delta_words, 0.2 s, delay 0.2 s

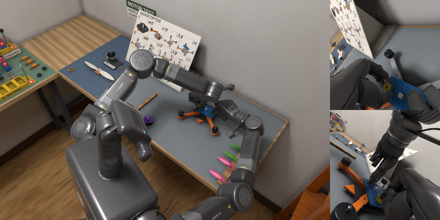R 233 889 754, -34 79 50, -46 -61 65, 0, tips 21 44 80, 17 51 125, 6 43 74, -10 40 66, -22 39 60. L 165 891 796, 0 100 0, 36 0 -93, 15, tips 15 -33 124, 24 -63 125, 6 -62 126, -10 -40 61, -21 -39 55. Base. Camera 935, 0 76 65, 100 0 0

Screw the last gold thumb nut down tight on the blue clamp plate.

R left 2 down 15 away 2 tipnear 1t500500500i500500499m500500500r500500500l500499500 L down 1 away 1 cw 58 close 14t500495499i500503499m500503499r500499498l500499499
